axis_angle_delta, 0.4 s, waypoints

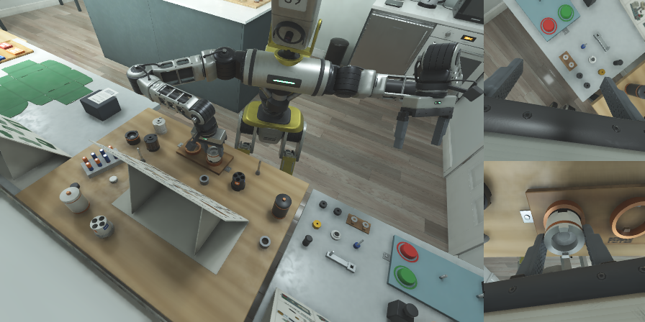R 285 -209 65, -16 10 -98, -18 -98 -7, 51. L 338 373 304, 45 16 -88, 34 -94 0, 110. Base. Camera 863 -47 704, -66 -6 -75, -17 98 7

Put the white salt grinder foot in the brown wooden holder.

right position: 0.0 -0.3 -0.6; rotation: -0.69 0.03 -0.73 0.3; gripper: 4.3
